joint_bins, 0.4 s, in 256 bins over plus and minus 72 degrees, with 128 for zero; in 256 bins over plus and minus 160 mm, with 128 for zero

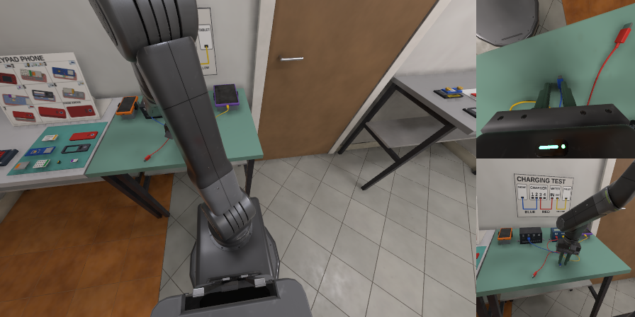R joints -32 25 105 11 44 -144, 415 180 856, 3 17 -98, 19 96 18, 22. Torso joints 362. Base. Camera -96 -9 1395, 59 -7 -80, -12 -99 0

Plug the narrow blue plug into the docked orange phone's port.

126 130 126 127 128 131 25 128 128 128 128
